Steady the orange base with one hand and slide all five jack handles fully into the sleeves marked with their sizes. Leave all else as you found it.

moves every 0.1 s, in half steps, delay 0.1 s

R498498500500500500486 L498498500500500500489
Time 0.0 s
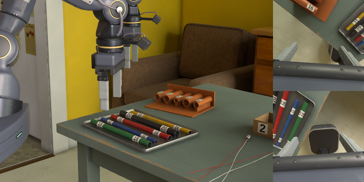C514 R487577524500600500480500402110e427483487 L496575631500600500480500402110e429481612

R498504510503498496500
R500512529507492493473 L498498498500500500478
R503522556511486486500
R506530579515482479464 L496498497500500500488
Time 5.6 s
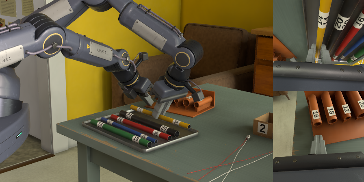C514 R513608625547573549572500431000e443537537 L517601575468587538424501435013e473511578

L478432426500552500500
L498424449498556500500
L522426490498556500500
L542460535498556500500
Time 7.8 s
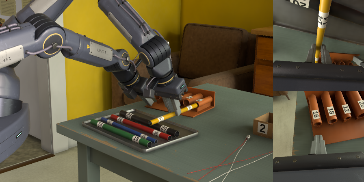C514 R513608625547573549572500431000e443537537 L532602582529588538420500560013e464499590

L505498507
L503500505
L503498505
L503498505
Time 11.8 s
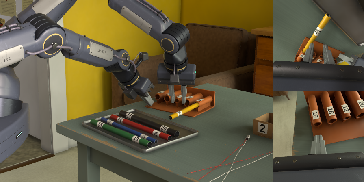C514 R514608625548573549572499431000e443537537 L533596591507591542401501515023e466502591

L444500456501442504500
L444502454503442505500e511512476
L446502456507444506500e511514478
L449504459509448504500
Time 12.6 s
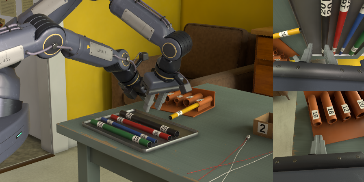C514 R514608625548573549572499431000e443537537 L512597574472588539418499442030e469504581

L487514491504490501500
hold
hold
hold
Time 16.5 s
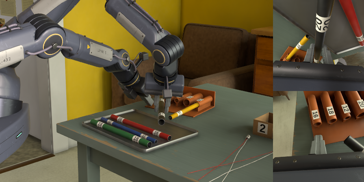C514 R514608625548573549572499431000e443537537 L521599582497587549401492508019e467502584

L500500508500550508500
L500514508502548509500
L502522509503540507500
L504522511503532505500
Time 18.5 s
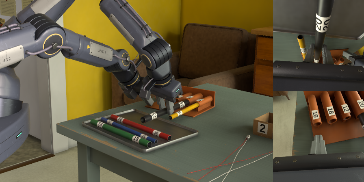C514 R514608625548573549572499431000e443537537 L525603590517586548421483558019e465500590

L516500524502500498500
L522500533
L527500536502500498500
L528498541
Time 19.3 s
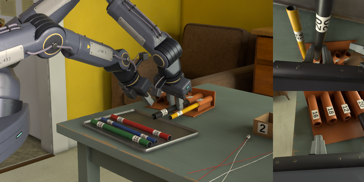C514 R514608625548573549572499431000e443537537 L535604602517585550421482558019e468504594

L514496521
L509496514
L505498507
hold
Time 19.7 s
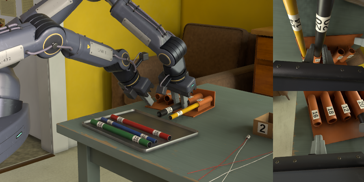C514 R514608625548573549572499431000e443537537 L538604607517585549421482558019e468506596

L502498502
hold
hold
L498498500500500500500
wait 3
L498498500500500500510
L498498500500500500509
hold
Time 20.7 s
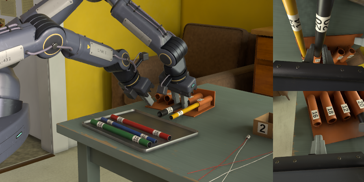C514 R514608625548573549572499431000e443537537 L538604607517585550420482558019e469506596

hold
L500492498
L502474498
L504456503497498495500
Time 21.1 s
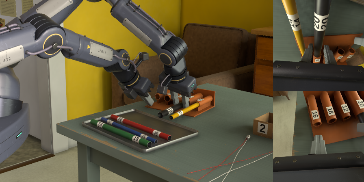C514 R514608625548573549572499431000e443537537 L538604608517585550420482558028e469506597

L499448514488488487500
L494450527478476479500
L494460540472468476500
L493470544469462473500
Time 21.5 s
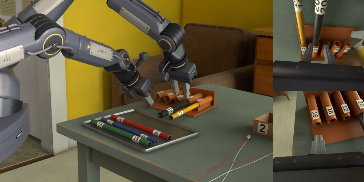C514 R514608625548573549572499431000e443537537 L539594611520587544415494552028e463500601

R493512494 L493480544464460474500
R493508494 L491484543464460476500
R493502494 L491488545464460478500
R495492495 L491490543463460480500
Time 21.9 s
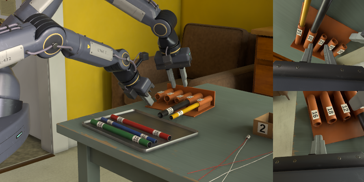C514 R514607625547573549572499431000e443537537 L537590620526592529405520524028e455496610

R495476497 L491494543462460484500
R496460491500506502500 L491496543462460486500
R493452474498518508500 L489498543460458488500
R491456453497532514500 L489498543459458490500
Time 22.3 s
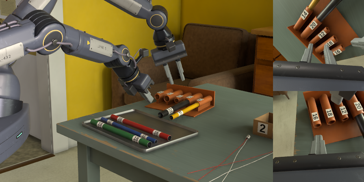C514 R513604624547575547571500430000e442533536 L536589629532594512406533489028e448496619

R491468437494544517500 L491498543461460492500
R490478429492552517500 L491498543458460495500
R489486426493556515500 L491500543458460497500
R487490426495556513528 L490500541460462498500
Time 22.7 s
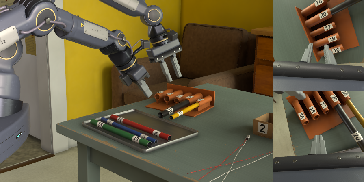C514 R512597613550581531548504412000e437522536 L534589639536593494417529452028e444499628

R487492424496558511500 L490500539461464500500
R489496426494556507500 L493500533465470501500
R487498424493558505500 L494504529471474504500
R487500426493556503500 L494504521479480504500
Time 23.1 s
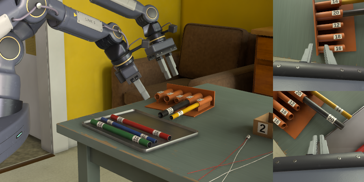C514 R510595598551586507509503400013e432516538 L533589647540589478433512426028e442504635

R487498426494556499500 L495506513485486501500
R487500426493556496500 L496508509490492500500
R486502428493556493500
R486504430494554491500
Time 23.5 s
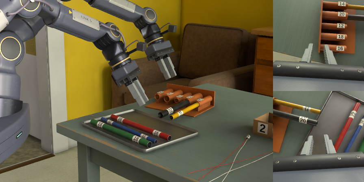C514 R507595582549585483469499405028e428515540 L532591651541587472442501419028e442508639

R485504434494548491500
R487506442494544491500
R489508453494536491500
R491508463496526491500
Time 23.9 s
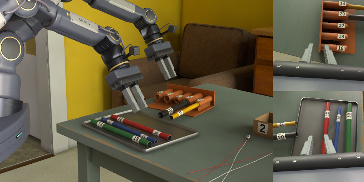C514 R505597569545581462437498423028e425517543 L532591651541587472442501419028e442509639

R493512474495518493500
R495514485497510495500
hold
R499500496
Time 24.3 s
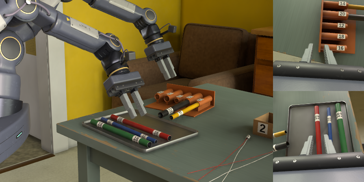C514 R504599563542578453426500432028e425519545 L532591651541587472442501419028e442509639

hold
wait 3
L496498497
hold
hold
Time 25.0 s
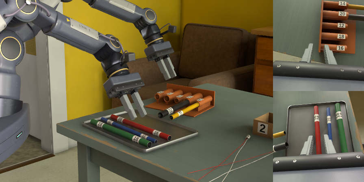C514 R504600563543577453426500432028e425519545 L532591651541587472442501419028e442509639

hold
R500508500500502500500 L495506495
R500518500 L495514493500498502500
R500526500498502498500 L495520495
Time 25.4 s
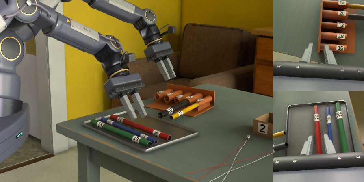C514 R504601563542577453426500433028e425520545 L532592650541587472442501419028e442508639

R500528500 L497522495
R498524500 L496520497
R498518500 L498514498
L498506500
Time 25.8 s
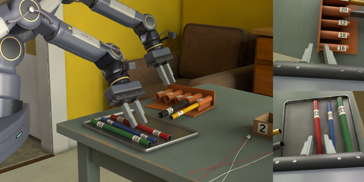C514 R505606563543577452425500433028e426524547 L532597650540587472443500418028e443510639

hold
hold
R496498497500500500472 L498498498500500500472
hold
hold
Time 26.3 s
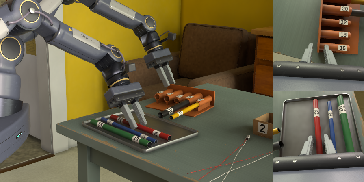C514 R505607563543577452425500433028e426525547 L532598650540587472443500418028e443511640

R498498500
hold
hold
hold
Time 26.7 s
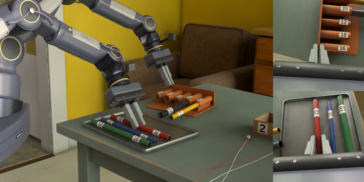C514 R504607563543577452425500433016e426525547 L532598650540587472443500418005e443511640

hold
R498480500500498500500
R497460504500494500500
R499450514502478500500 L496500499
R499458526500460500500
R497466536500448500500e479448485 L496502499
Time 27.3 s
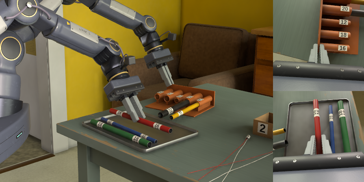C514 R505602564544577454428500431016e424520546 L532598650540587472443500418005e443511640

R495474542500442500500
R495482542500442500500
R495486544500440500500
R495490546502440500500
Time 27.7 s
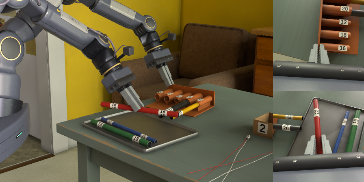C514 R504596573559577477464500407016e419509542 L532598650540587472443500418005e443511640

R493492544502440500500
R493496545500440500500
R491498545500440500500
R491500543500440500500
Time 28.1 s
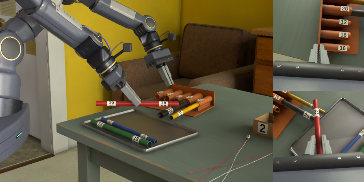C514 R503595582564577501502500400016e420503537 L532598650540587472443500418005e443511640

R489502543500440500500
R487506542500440500500
R485508542502440502500
R486512538502444502500
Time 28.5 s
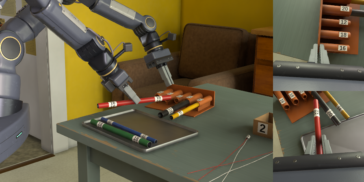C514 R501596592555577531549499413016e428502528 L532598650540587472443500418005e443511640

R489514534500448500500
R490524531500456500500
R495528525502468500500
R504524521502484498500
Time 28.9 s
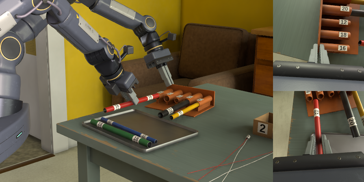C514 R499600600540578549577500437016e444509515 L532598650540587472443500418005e443511640

R510512520502494498500
R507502516
hold
hold
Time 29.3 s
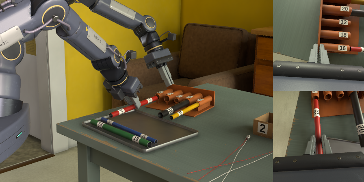C514 R501603605536577552582500443016e449516514 L532598650540587472443500418005e443511640

hold
R500496502500500498500
R503496505503502496500
R503496507
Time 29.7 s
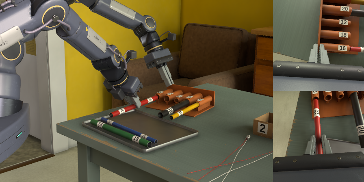C514 R501603605537577552582500443016e449516515 L532598650540587472443500418005e443511640

R503496505
R503498505
R503498505
hold
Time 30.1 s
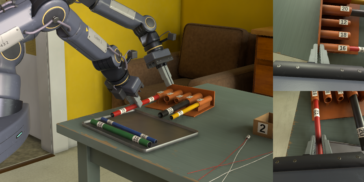C514 R502603606538576553582500442016e449517516 L532598650540587472443500418005e443511640

hold
hold
R506498509
R514498521
R522498533
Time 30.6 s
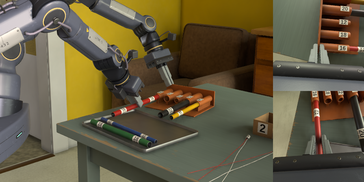C514 R503603608538576553582500442016e449518517 L532598650540587472443500418005e443511640

R525496538
R526496540
R526496540
R525496538
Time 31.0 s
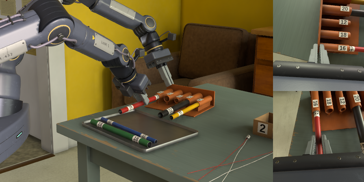C514 R508603615537576553581500442016e451528521 L532598650540587472443500418005e443511640

R524498533
R517496526
R512498521
R507496514
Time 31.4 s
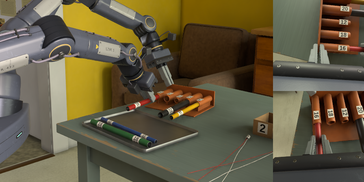C514 R513603623537576553581500442016e450538528 L532598650540587472443500418005e443511640

R505498507
hold
L497502495
hold
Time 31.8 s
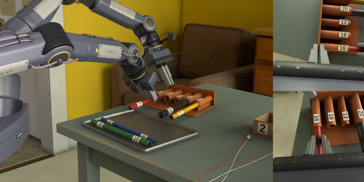C514 R515603625537576553582500442016e448542531 L532598650541587472443500418005e443511640

hold
R500498500500500498510
hold
hold
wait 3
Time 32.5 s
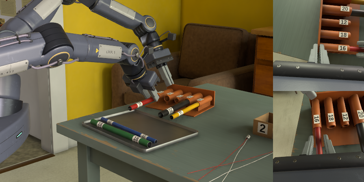C514 R515603625538576553582500442026e448542531 L532598650541587472443500418005e443511640

R498488498
R498470498
R495462487497510504500
R486470469496524511500
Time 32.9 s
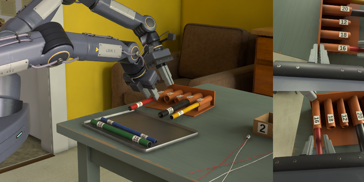C514 R515602625538576553582500442026e448541531 L532598650541587472443500418005e443511640

R481480451493538515500
R480486441491546514500e487444491
R477490434491552514497
R478494430491554514500
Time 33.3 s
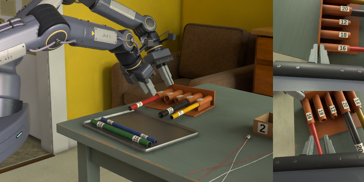C514 R512596617542582540566503425026e446529529 L532598650541587472443500418005e443511640

R480496430490556510500
R477496432490558508500
R475496432493556507500
R477498432493556503500
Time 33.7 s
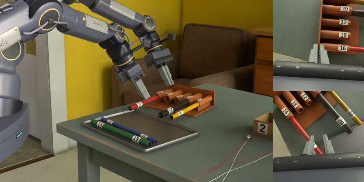C514 R508595602547587516530502405023e441519530 L532598650541587472443500418005e443511640

R475498432492556500500
R475498434492556498500
R475498432493556494500
R477500434493554493500
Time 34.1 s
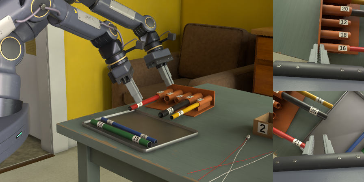C514 R504595588548588493490497401023e436514532 L532598650541587472443500418005e443511640

R475502434492556488500
R477502434493554486500e484502517
R474502436493552484500
R480502439493548484500
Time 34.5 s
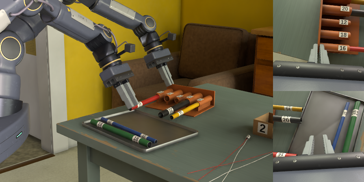C514 R499596575547583470453495412023e431512535 L532598650541587472443500418005e443511640

R479504451493540484500
R482508458495532487500
R486510469496522491500
R490512478495516493500
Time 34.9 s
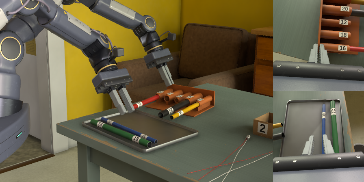C514 R495597564544576453428498430023e428512538 L532598650541587472443500418005e443511640

R495512487497510495500
hold
hold
hold
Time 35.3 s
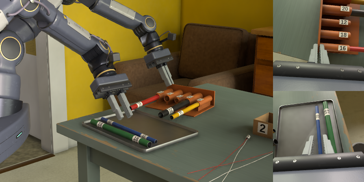C514 R494599561543574448423499436023e428514540 L532598650541587472443500418005e443511640

R496508497
R496518497502500500500
R496528497
R498528498
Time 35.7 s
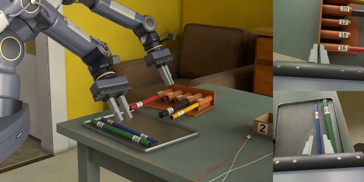C514 R494602561542574448423500436023e428515540 L532598650541587472443500418005e443511640

R498524500
R498518500
hold
hold
